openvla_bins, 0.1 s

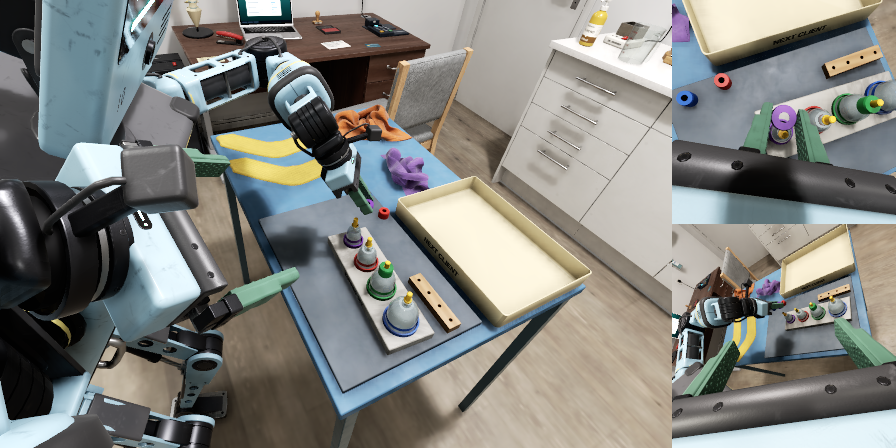R -77 -3 307, 48 -11 87, 54 82 -20, 110. L 65 -45 756, 50 66 56, -11 69 -71, 27. Base. Camera 638, 7 -71 -70

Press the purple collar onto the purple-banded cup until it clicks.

128 128 128 128 128 128 255 126 129 128 128 128 128 0 128 128 128
